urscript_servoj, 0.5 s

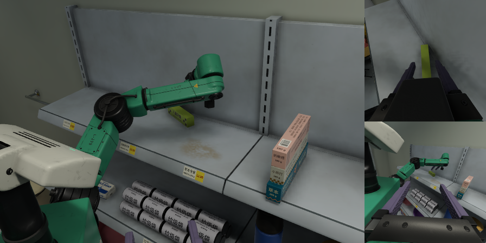R joints 45 34 10 124 -58 83 -13, 265 -73 1450, 3 100 -7, 100 -3 3, 80. L joints 144 56 -139 75 73 -115 107, 406 576 1343, -26 66 -71, 93 37 0, 54. Torso joints 887. Camera 270 -378 1810, 11 86 -50, 98 -17 -7
servoj([0.7832, 0.5987, 0.1816, 2.1615, -1.0157, 1.4432, -0.2241]) # right
rq_move(0) # right
servoj([2.5149, 0.9814, -2.4211, 1.3039, 1.2745, -2.0119, 1.8647]) # left
rq_move(84) # left
set_torso([0.887])

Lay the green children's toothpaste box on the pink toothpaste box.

servoj([0.7801, 0.5977, 0.1821, 2.1623, -1.0165, 1.4435, -0.2259]) # right
servoj([2.4992, 1.0212, -2.4147, 1.3222, 1.2460, -2.0004, 1.8782]) # left
